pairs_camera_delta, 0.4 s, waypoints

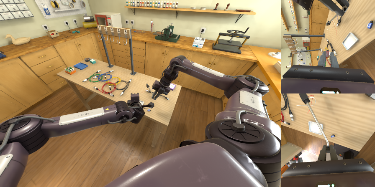R 100 28 683, -39 69 60, 90 41 12, 11. L -39 22 633, -8 -37 93, 2 93 37, 14. Camera 670, 0 -69 -73

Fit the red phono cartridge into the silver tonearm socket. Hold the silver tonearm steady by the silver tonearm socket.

R: position x=-28 y=-14 z=-13 rotation rx=-4.6 ry=+3.2 rz=+9.5 grip=-11 | L: position x=+1 y=-6 z=-28 rotation rx=+3.8 ry=-6.8 rz=+15.0 grip=-14
